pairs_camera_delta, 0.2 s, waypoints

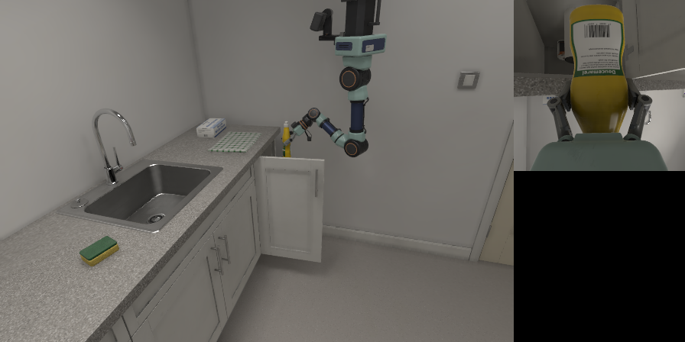R 164 -177 1765, -73 63 25, 7 44 -90, 76. Base. Camera 1531, -7 -89 -44

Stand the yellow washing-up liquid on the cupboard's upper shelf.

position x=+2 y=+17 z=+10 grip=-4
